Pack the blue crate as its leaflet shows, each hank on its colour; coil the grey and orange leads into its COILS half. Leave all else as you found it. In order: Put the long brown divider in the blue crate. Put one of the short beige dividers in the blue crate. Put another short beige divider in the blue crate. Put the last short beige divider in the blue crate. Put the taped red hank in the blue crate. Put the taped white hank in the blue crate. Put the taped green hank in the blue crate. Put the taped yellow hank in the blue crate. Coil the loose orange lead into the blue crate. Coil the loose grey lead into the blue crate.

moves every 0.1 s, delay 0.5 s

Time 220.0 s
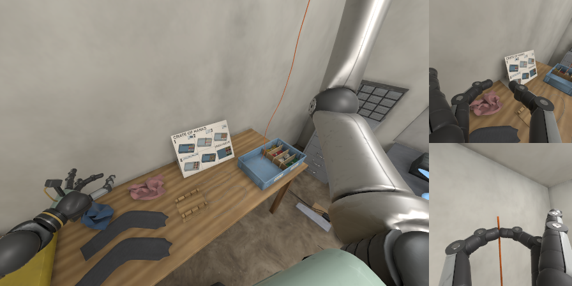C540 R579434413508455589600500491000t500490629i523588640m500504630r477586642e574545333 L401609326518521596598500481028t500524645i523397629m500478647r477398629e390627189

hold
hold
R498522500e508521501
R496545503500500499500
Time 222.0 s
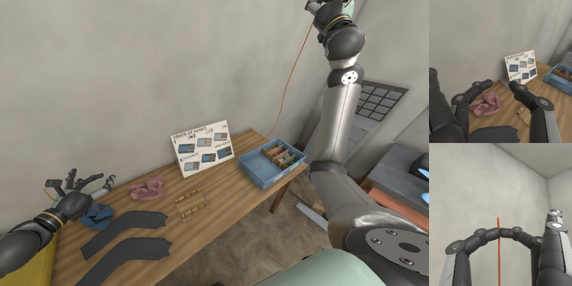C540 R584491409508455589600500491000t500490629i523588640m500504630r477586642e587598319 L400609326518521596598500481028t500524645i523397629m500478647r477398629e390627189

R492539516e493517487
R497538518499500500500e496514488
R504538518e497512489
R510538517499500500500e499511488
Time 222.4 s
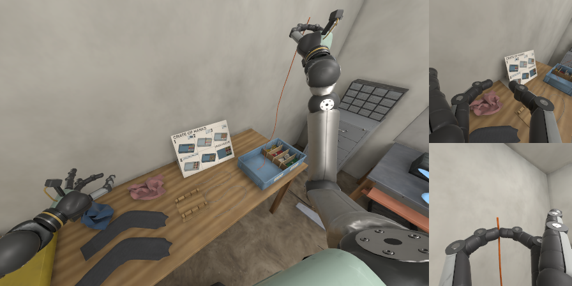C540 R577508407508456590600500491000t500490629i523588640m500504630r477586642e585611311 L400609326518521596598500481028t500524645i523397629m500478647r477398629e390627189

R514539513e503510485
R518538508499500500500e506510483
R520538501498500501500e508511481
R520539496497500501500
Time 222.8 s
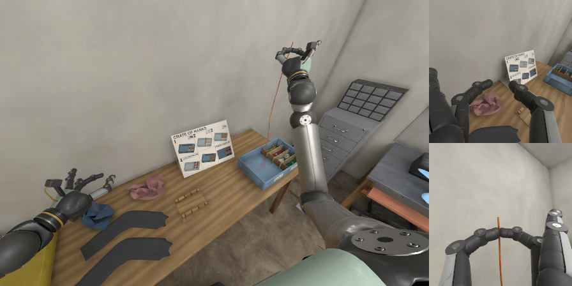C540 R573526415508458590600499491000t500490629i523588640m500504630r477586642e582619305 L401609326518521596598500481028t500524645i523397629m500478647r477398629e390627189

R517539490496500500500
R514537485496500500500
R509538481496500500500
R503537480497500500500
